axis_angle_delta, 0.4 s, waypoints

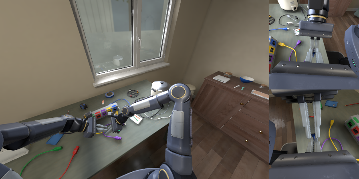R 422 40 163, 0 70 -71, 100 0 0, 4. L 422 52 210, 0 -74 -68, -100 -1 0, 11. Base. Camera 55 -29 772, 76 -27 -60, -33 -94 0

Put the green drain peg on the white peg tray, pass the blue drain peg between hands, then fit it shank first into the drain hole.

right position: 0.0 0.0 0.0; rotation: -0.50 -0.47 0.73 0.1; gripper: 3.0
left position: 0.0 0.0 0.0; rotation: 0.00 -0.27 -0.96 0.5; gripper: 0.0
base: 0.0 0.0 0.0
